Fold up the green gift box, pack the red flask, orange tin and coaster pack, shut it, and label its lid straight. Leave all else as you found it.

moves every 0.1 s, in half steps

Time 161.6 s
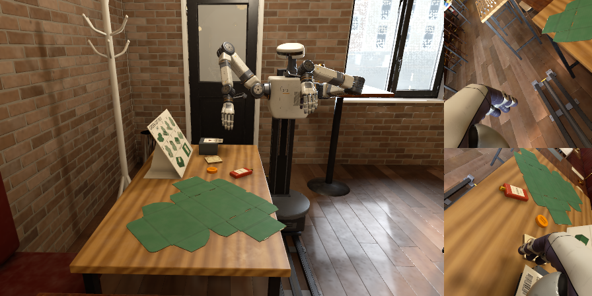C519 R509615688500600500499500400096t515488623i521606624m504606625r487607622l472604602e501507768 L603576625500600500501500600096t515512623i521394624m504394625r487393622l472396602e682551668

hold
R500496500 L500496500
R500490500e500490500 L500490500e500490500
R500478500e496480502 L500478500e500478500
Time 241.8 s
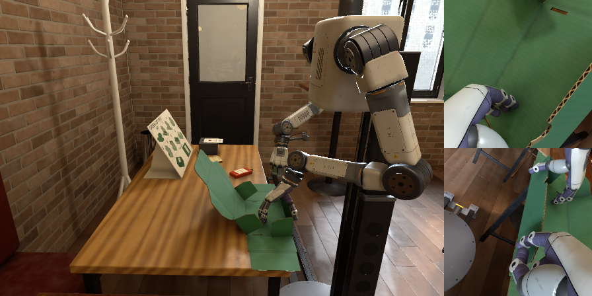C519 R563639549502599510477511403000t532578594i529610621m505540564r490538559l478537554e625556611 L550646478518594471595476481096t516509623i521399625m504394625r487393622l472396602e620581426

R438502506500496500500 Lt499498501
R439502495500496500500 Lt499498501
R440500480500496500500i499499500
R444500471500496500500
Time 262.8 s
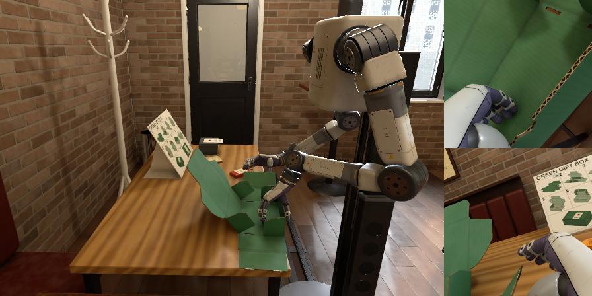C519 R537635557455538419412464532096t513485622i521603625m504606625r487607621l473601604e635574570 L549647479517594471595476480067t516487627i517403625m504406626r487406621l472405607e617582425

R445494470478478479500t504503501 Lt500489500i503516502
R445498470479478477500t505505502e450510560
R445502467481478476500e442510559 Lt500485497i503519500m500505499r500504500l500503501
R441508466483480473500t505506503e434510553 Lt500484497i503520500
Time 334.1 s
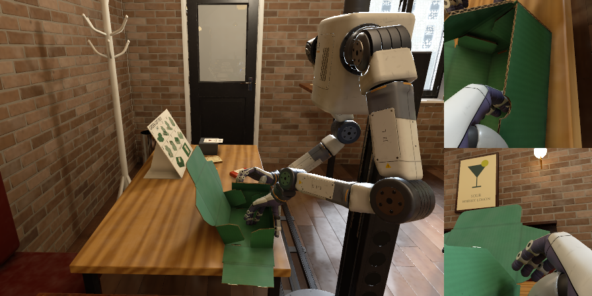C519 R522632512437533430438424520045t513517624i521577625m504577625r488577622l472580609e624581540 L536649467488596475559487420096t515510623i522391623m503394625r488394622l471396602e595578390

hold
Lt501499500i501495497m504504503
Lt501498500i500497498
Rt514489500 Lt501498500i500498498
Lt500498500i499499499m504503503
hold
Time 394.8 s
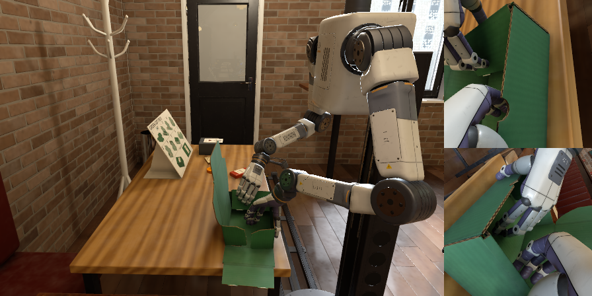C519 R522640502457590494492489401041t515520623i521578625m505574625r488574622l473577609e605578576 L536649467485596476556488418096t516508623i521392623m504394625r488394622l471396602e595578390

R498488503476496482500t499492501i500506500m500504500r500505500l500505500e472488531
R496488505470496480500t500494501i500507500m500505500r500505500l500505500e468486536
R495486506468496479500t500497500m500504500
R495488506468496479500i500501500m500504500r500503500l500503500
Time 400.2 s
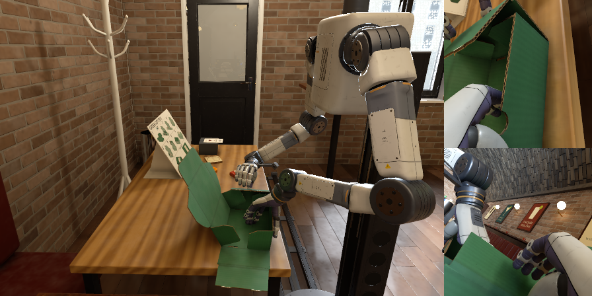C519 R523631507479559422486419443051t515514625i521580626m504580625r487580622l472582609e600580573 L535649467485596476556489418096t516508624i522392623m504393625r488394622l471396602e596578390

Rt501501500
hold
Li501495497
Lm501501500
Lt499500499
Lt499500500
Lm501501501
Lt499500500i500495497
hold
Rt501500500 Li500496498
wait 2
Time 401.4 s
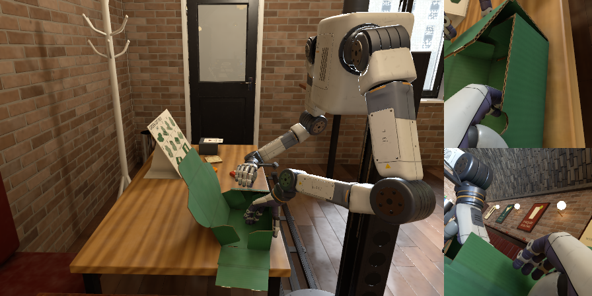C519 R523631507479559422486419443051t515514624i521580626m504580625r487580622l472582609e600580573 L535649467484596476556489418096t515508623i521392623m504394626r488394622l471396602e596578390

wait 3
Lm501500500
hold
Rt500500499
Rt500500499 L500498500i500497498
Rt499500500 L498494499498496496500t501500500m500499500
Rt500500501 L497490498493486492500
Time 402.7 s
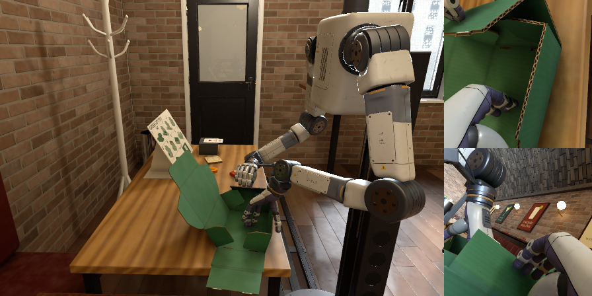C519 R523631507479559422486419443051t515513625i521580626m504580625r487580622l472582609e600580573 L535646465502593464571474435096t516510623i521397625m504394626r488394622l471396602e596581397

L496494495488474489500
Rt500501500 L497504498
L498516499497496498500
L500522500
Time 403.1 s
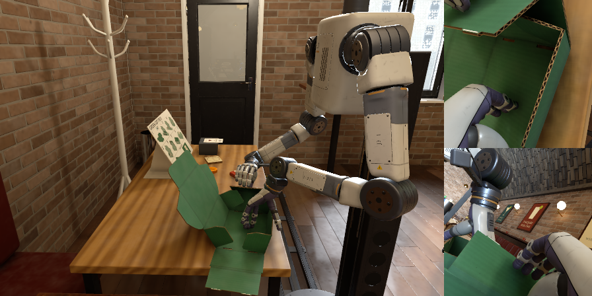C519 R523631507479559422486419443051t515514625i521580626m504580625r487580622l472582609e600580573 L535646465508592462576470442096t515513623i520399626m504394626r488394622l471396602e596583403

L502528497i501494498
L502536497i502492498
L501540496i503490497
Li504488496m501498499
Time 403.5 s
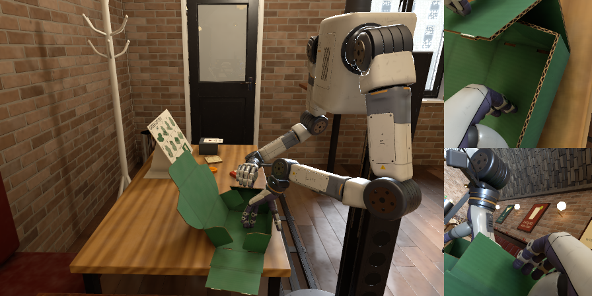C519 R524630507478559422486419443051t515514625i521580626m504580625r487580622l472582609e600580573 L535647467504594465577474441096t515513623i516403626m503395626r488394622l471396602e597583403

L501538488i507485495m501498499
Li508484494
Rt500500499 Lt500499500i509482494m502498500
L500536490i510481493
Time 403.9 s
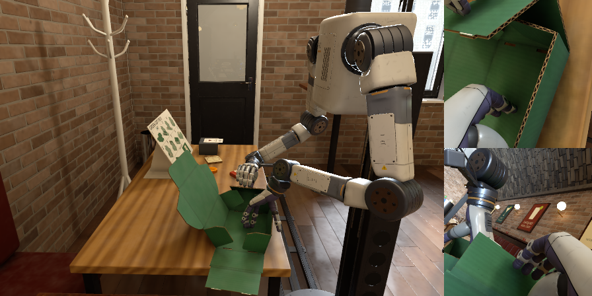C519 R524630507478559422486419443051t515514624i521580626m504580625r487580622l472582609e600580573 L535647467503594465577475441096t515512623i516403626m504393625r488394622l471396602e598583402

Lt500499500i511479492
Lt500501500i512478491
Rt500500501 Li513477491
Li512476490m500500501
Rt500501501 Li512475489
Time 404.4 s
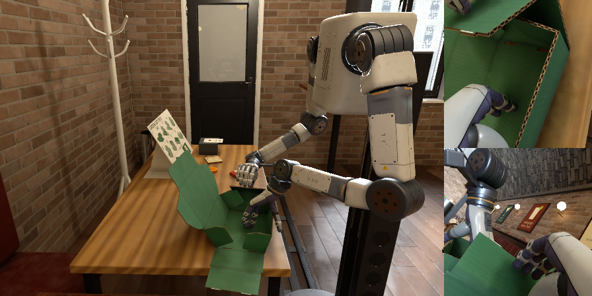C519 R524630507478559422486419443052t515513624i521580626m504580625r487580622l472582609e600580573 L535647466503594465577476441096t515514623i517401626m505392625r488394622l471396602e598583402

Li513475489m499501501
Lt500498501i514474489
Re505504486 Li515476489m499502501
Re510508473 Li509493495
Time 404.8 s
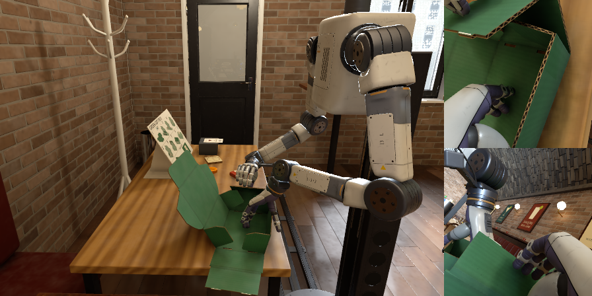C519 R524631507478559422486419443051t515513625i521580626m504580625r487580622l472582609e601581572 L534647467503594465577476441096t516513623i528377616m503397624r488394622l471396602e598583403

Re510510470 Li507497498m501496502
Lt499499500i505500500m501495502
Rt500501499 Li501504503m501494502
Lt499500500i499508505m502494503
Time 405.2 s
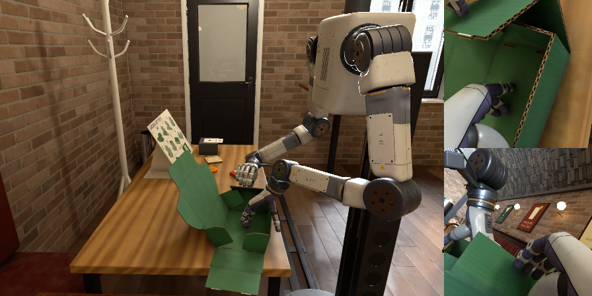C519 R524631507478559422486419443051t515513625i521580626m504580625r487580622l472582609e602582569 L534647467503594465577475441096t516511623i532375614m503397624r488394622l471396602e597583403

Rt501501499 Li497511507m502493503
Li496513508m502491502
Li495517508m502490501
Rt500499501i500501500m500501500r500501500l500501500 Li495519509m503489501
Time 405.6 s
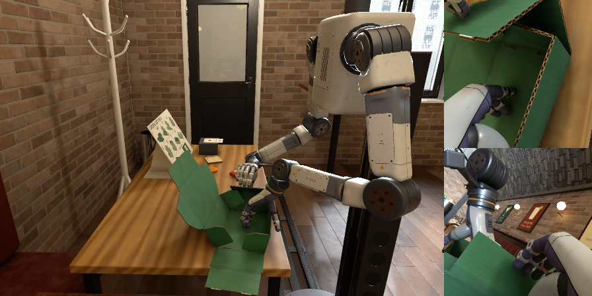C519 R524631507478559422486419443051t515514624i521580626m504580625r487580622l472582609e602582569 L534647468503594465577476441096t515512623i529380618m503399626r488394622l471396602e597583403

L505534479495504484500i494520509m503488500
L505536474500512483500i494523509m504486500
L504538471503516482500i495521507m504485499
L504538471505518484500i496516504m505484498
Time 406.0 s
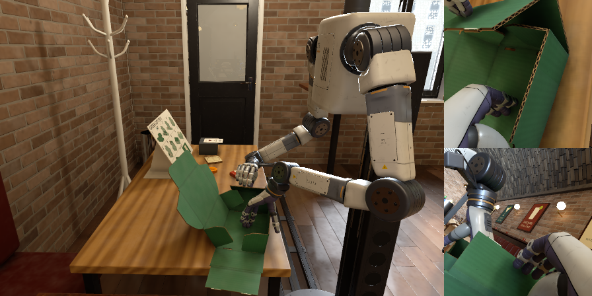C519 R524630507478559422486419443053t515512625i521581626m504581625r487581622l472583609e602582569 L534647466501596471572479434096t516512623i521396625m503398627r488394622l471396602e597581398

R494502498493510500500 L503540472507518483500m505484498
R494502498487524498500r500501500 L501540476507518483500t499500500i499508502m505484498
R496502499482532497500 L502542477506518485500i500506502m505484498
R496502499482532497500t500500499 L504542481505518486500t499500500i501503501m505485498
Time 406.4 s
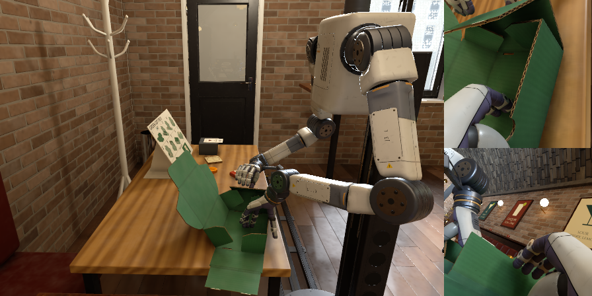C519 R523630507468553421478415452053t515512625i521581626m504581625r487581622l472583609e607583563 L533648464499599483563488423096t515512623i519403627m504393625r488394622l471396602e594577388

R496502499482532497500 L504540485501514486500i501500500
R493502500482534497500i500501500m500501500l500501500 Li502498500m504489499
R494502501481534499500 Li502496499m504490499
R496502499481532499500t501500500i500501500m500501500r500501500 Li502495499m503494500
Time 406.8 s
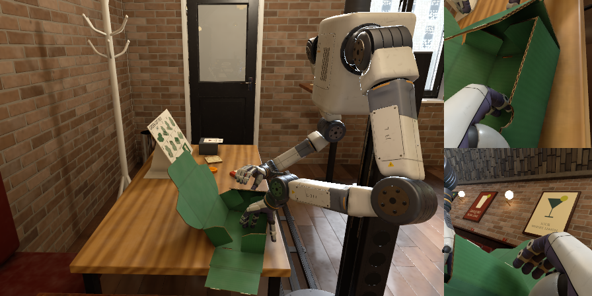C519 R522630507450543425467410471054t515512624i521581625m504581625r487582622l472584609e615583553 L532649463498599489558492419096t515512623i519402627m506385624r488394622l471396602e592575385

R494504501480530493500 L506534495i503494498m502498500
R492504501480528490500i500501500m500501500r500501500l500501500 Li504493498
R493504502478524486500t501500501 Li504492498m501503502
R492504504477520481500t501499501r500501500 Li504491497m500505502
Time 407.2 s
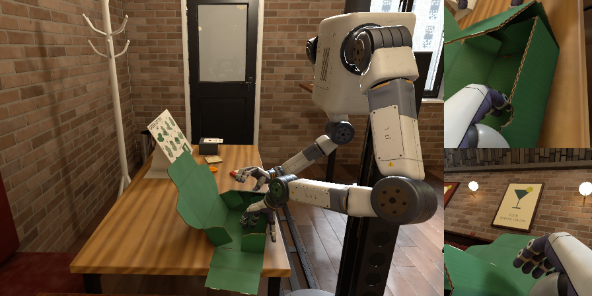C519 R522630507438536431457410492055t515512624i521582625m504582625r487582622l472585609e619583542 L533649463499599489558492419096t515512623i519400626m506383624r488394622l471396602e592575384

R491504506475516477500e514494481 Li504490497m500507502
R490506507475516477500i500501500m500501500e516494489 Li505490497m500509503
R490506507474516478500t501499500e516494489 Li506489496m499511502
R491504506474518478500t501498500i500502500m500502500r500501500l500501500e517494490 Lm500512504
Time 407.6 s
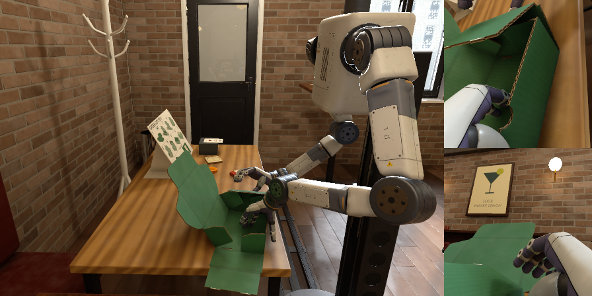C519 R520630509435534432443419513058t515510625i521583625m504583625r487583622l472585609e622581539 L532649463499599490558492419096t515512623i524391623m505386623r488394622l471396602e592575385

R492504504475516477500m500501500e518492496 Lt500499500i499500500m500513504
R492504504476514475500t501498500i500503500m500503500r500503500l501502500e515492496 Li498500500m500513504
R488506506476510475500l501502500 Lt501499500m500515505
R486508509475508474500t502496500i500504500m500504500r500504500l500504499 Li498501500m501516505
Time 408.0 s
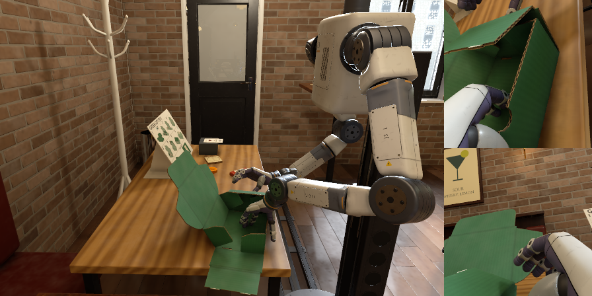C519 R519631510435533432432434533063t514507625i521586626m504586625r487586622l473588609e625580538 L532649464498599489558492419096t515511623i522392623m504387623r488394622l471396602e592575385

R484510508475506474500 Lm501517505
R484510508475506474500t502495500i500504500m500504500r500504500l500503499 Lt500499500i499501500m501518505
R484510508475504474500l500502499e504500498 Lm501519505
R484510508475504474500t502495500i500504500m500504500r500504500l500504499e505500494 Lt500498500i499498499m502519505
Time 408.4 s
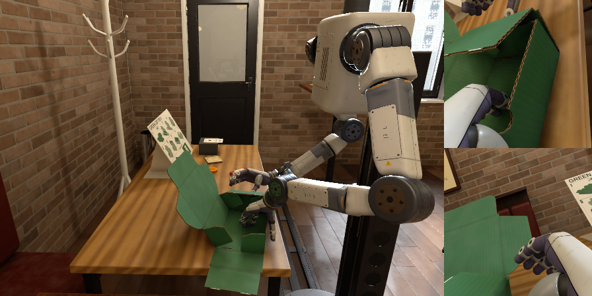C519 R517633512438532428423456546073t515502624i521590626m504590625r487590622l472591608e626580539 L532649464498599490558493419096t516510623i521396625m503389623r488394622l471396602e592575385

R484510508477504473500l500502500e502500504 Lm502520505
R482508507479500477500t502495499i500504500m500504500r500505500l500503499e497500518 Lm502520505
R479510505483496480500m500503500l500502499 Lt500498501i500496499m502521505
R476510502486490482500t502495500i500504500m500505500r500505500l500505498 Lt500498501m501522505
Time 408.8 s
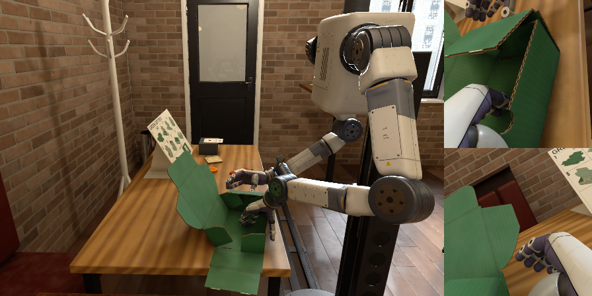C519 R514635513444531423417477551083t515496624i521594626m504594625r487595622l473593608e625580542 L532649464498599490558493419096t516509623i520396625m504389624r488394622l471396602e592575385

R476508502486486485500i500504500 Li500496499m501523505
R476508502486486485500t501497500m500503500r500503500l500505498e470508547 Lt500499500i501500500m501524505
R476508502488486486500t501497500i500504500m500504500r500504500l500504498
R477510501488486486500t500497500m500505500r500505500l500504498 Lm502524503
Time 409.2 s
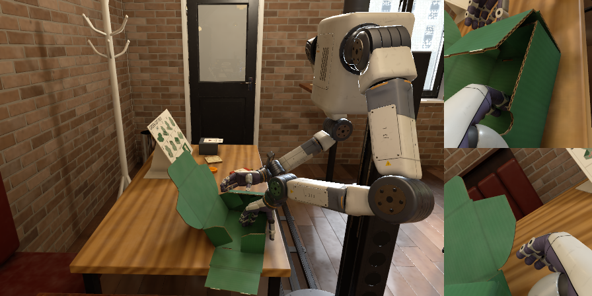C519 R510636514456528415411491544093t516491624i521599626m504598625r487599622l473599605e619582553 L532649465498599490558493419096t516507624i521395624m504391625r488394622l471396602e592575385

R476510502488488486500t501497499i500504499m500505500r500505500 Li500499500m502525504
R476508502488488486500t501497499i500503499m500504500r500504500l499503498e460502540 Lm502525503
R475506497489480484500t501498499e452502544 Lm501525503
R477506491492472487500i500502500l500502499e442500549 Lm501526503
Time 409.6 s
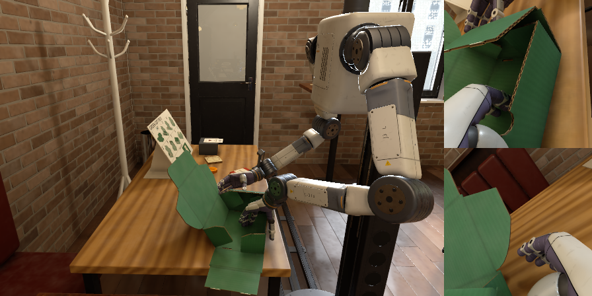C519 R506637514468524408406504533096t516487622i521603625m504604625r487605622l472600604e610582563 L532649465498599490558493419096t516508624i521394624m504391625r488394622l471396602e591575385

R477506488493468490500i500502500m500502500r500501500e429498552
R475504487493466490500t500501500m500501500e422494549 Lm501527503
R475504487494466488500i500501500m500502500r500502500l500502499
R478504486494466488500 Lm501527502
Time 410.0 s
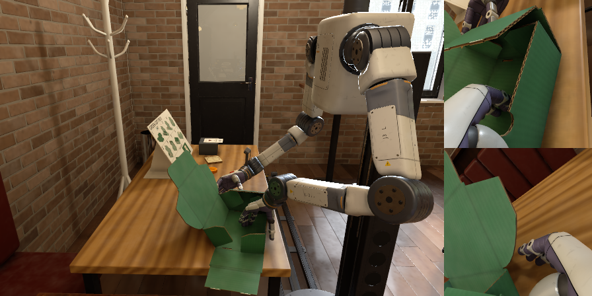C519 R502638511493520402401512509096t515487622i521605625m504605625r487606622l472603603e594581573 L532649465498599490558493419096t516508624i521394624m504392625r488394622l471396602e591576385

R484502491496476492500t502502500l500501499
Rt503504501 Lt499500500m502528502
Rt501505501
Rt501505502
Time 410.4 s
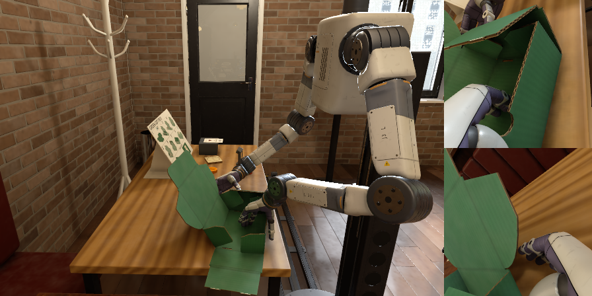C519 R501638510505518402401516498096t517489622i521606624m504606625r487607622l473601604e586580575 L531649465498599490558493419096t516508623i521394624m504394625r488394622l471396602e591576385

Rt502503501
R497502498t500501500
hold
R498502496 Lm500508504
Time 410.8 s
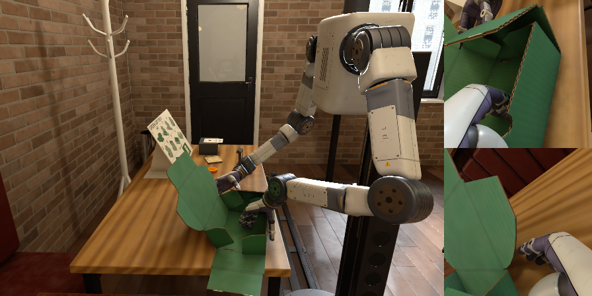C519 R501638510504519402401516499096t517491623i521606624m504606625r487607622l473601604e587580574 L532649464499599489558492419091t515508623i521394624m505409625r488394622l471396602e591576385

R498502496 Lm500504504
Lm500501504
Rt499501500 Lm500498504
Lm500495504
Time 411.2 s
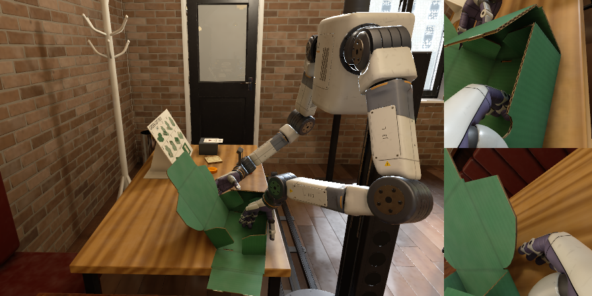C519 R501638509504519402401516499096t516491623i521606624m504606625r487607622l473601604e587580574 L532649464499599488558491419091t515508623i521394624m504409625r488394622l471396602e591576385

Lt501500500m500492504
Lm501489503
Lm501487503
Lm501485502
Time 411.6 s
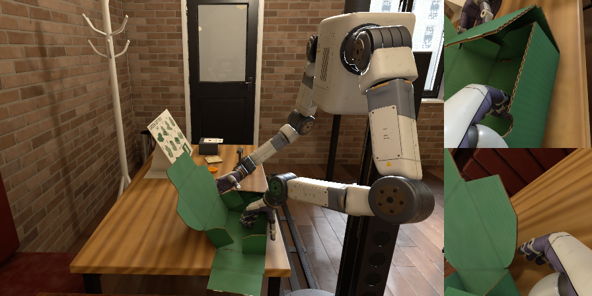C519 R501638509504519402401516499096t515492623i521606624m504606625r487607622l473601604e586580574 L532649464499599488558491419092t516508623i521394624m504407626r488394622l471396602e591576385

L508536486488500489500m501483502
Lm500481501
Lt499500500m500479500
Lm500476499
